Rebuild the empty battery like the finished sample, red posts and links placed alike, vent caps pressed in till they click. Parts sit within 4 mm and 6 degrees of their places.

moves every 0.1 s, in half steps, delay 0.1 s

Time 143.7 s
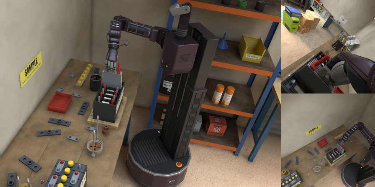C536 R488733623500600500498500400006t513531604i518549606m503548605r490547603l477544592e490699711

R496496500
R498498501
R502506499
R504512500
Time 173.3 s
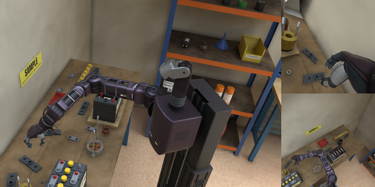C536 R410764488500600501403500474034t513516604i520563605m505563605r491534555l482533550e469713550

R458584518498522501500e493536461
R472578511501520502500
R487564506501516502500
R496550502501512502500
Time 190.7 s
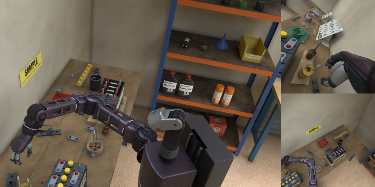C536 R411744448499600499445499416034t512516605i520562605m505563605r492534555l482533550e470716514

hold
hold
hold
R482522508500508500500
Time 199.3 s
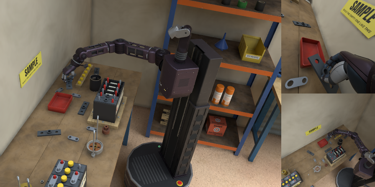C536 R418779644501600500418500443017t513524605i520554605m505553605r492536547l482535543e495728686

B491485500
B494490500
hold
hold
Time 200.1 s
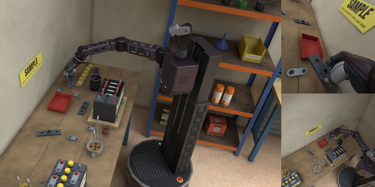C536 R419779650501600500418501443017t513524605i520554605m505553605r492536547l482535543e497729694

R512428492500476500500
R526402481500466500500t501517495
R544404471500462500500
R559414461500460500500t501518495i498490497m500492497
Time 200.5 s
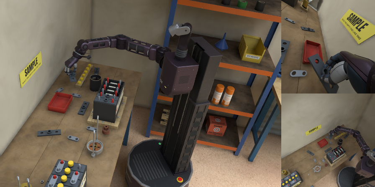C536 R422766648501600500428501431017t513524605i520554605m505553605r492536547l482535543e497725695

R571428453500462500500t502520493i498489496m499491496
R582444444500462500500t502521493m499490496
R589454440500460500500e509482514
R592464437500460500500e507482510
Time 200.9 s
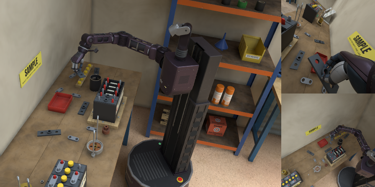C536 R436753639500600500448500414017t513524605i520553605m505553605r492536547l482535543e498721698

R594470436499462498500
R594480436499462498500
R594482436499462498500
R596486435499460498500
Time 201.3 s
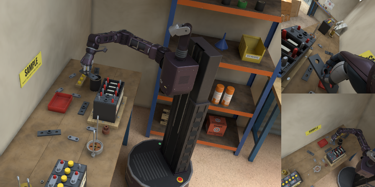C536 R453748627499600500472500404017t513524605i520553605m505553605r492536547l482535543e499718699

R596488435499460498500
R595492433499462498500
R593496434500462500500
R586502440500466500500e485498472
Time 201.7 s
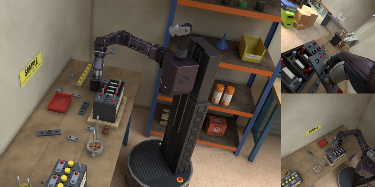C536 R471746615500600500498500400017t513524605i520553605m505553605r492536547l482535543e497718696

R577506448499468498500e486496469
R559514461499474498500
R540518472499480498500
R522518485500490500500t502519494m500491496
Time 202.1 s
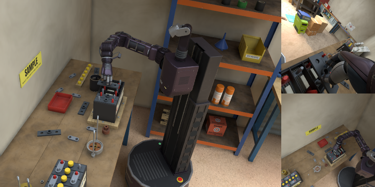C536 R485748606500600500518500402017t513524605i520553605m505553605r492536547l482535543e495718691

R510518493t502515496i498492498m501493497
R504514498
R502510499m500493497
R502506499i498491497
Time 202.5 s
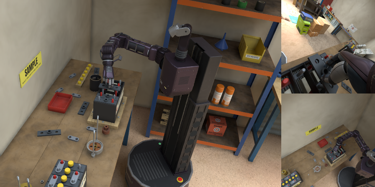C536 R486751604500600500521500402017t513523605i520554606m506553605r492536547l482535543e494720690

R502504499
hold
hold
hold
R500514491515500499500
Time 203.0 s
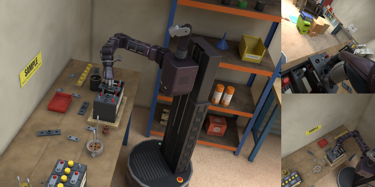C536 R486752604500600500521500402017t513523605i520554605m505553605r492536547l482535543e494720690

R500528487529500502500
R499534485532500503500
R500530491521500503500t501518495m500492497e490486469
R501524497510500502500t501516495m500493497e498484490
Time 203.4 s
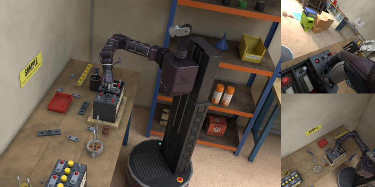C536 R486756603499599514521514403017t513523605i520554605m505553605r492536547l482535543e491719683

R503518501e500490496
R505512497502500499500t501517495m500492496e500498500
R508506494t501515496m500493497
R506506493500500496500t501516495
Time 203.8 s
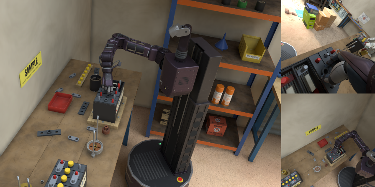C536 R486760603499598519521518404017t513524605i520554605m505553605r492536547l482535543e491717681

R503508496497500495500
R498508501489500496500t501519494
R495508504482500500500t501522493m500494497
R499510507477500502500t501524492i499491497m500493497
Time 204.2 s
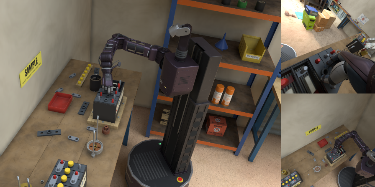C536 R486760603501599516521515403017t513522605i519552605m505551604r492536547l482535543e491718682

R502510508478500504500
R503510505486500502500t501522493i499490497
Rm500491496
R502506499
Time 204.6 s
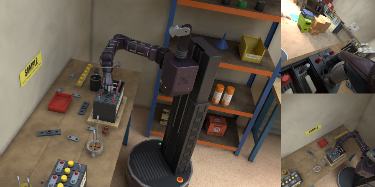C536 R486761604499600501521501402017t513524605i520553605m505553605r492536547l482535543e494722689

hold
hold
Rt500511497i499494498m500495498
R502504499t500499500i500499500m499500500
Rt500498500i500502500m500502500
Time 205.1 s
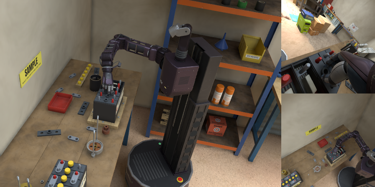C536 R486761604499600501521501402017t513523605i521553605m505553605r492536547l482535543e494722690

Rt500496500i500505500m500505500
Rt500494500i500507500m500508501r500500501l500500501
Rt500495500i499507500m500510501r500497503l500500503
R503502496t500498500m501511502r500498505l500499503
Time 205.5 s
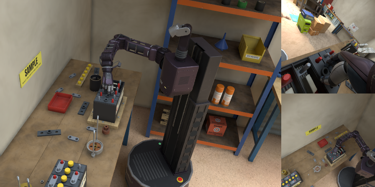C536 R486761604500600501521501402026t513518605i521559605m505555604r492536547l482535543e494722690

Ri499501500m501511502r500499503l501498505
R502492495i500499500m501511502r500500502l500499503
R502480495t500501499m500511502r500500502
R500466496m500510502l500500501
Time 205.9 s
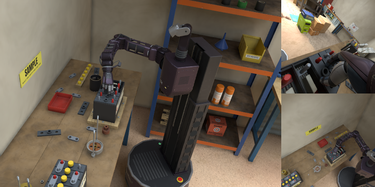C536 R486760604500600501521501402032t513517605i520561605m506562605r492534552l482533548e494722690

R501456497t500499500i500502500m500509501r500500502
R483452501t500498500r500500502
R459456506m500497500l500500501
R428468512m500493499r500500502
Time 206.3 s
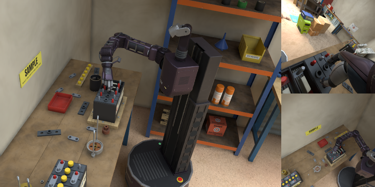C536 R484752604500600501521501402038t513517605i520562605m506571606r492533554l482533549e494719689

R405482514m500492499
R394504514500500500500e488506470
R392524515l501499501e490502469
R403550515e488512466
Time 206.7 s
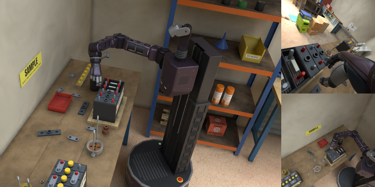C536 R466750607501600501521501402034t513516604i520563605m506563605r492533555l482533550e492719685

R417574512499502503500e490528469
R440596508e492544473
R461608505e494550478
R479608503
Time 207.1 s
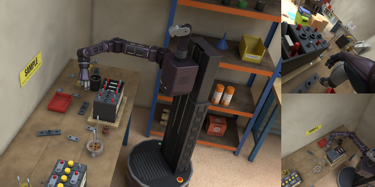C536 R450765609501600500521500402034t513516604i520563605m506563605r492533556l482533550e490723678

R490600502
R496584500
R499568498500500500500
R502544499
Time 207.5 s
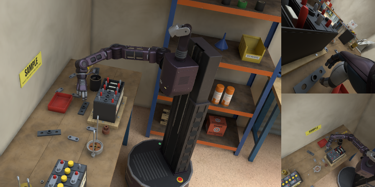C536 R448784609500600500520500402034t513516604i520563605m506563605r492533556l482533550e490733675

R502526499
R502510499
R504504498
hold
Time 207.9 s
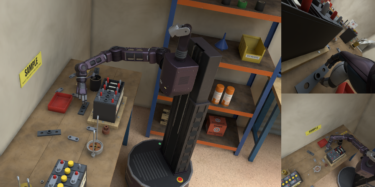C536 R448789609501600500521500402034t513516604i520563605m506563605r492533556l482533550e490736674

hold
hold
R500516500
R500534500
R500548500501502502500
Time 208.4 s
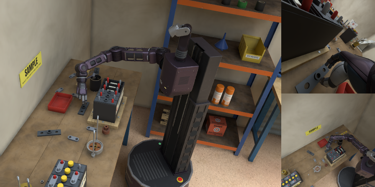C536 R448790610500600500520500402034t513516604i520563605m506563605r492533556l482533550e490737674

R500548500
R502542499e503516492
R502534499e503512492
R502518499
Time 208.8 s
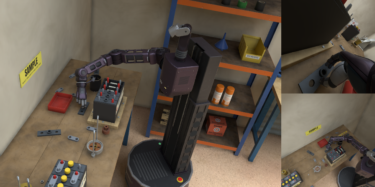C536 R447799610500600500520500402034t513516604i520563605m506563605r492533556l482533550e491741672

hold
hold
R503502501500500500500t500505500i500494500m500494500
Rt500512500i500488500m500488500
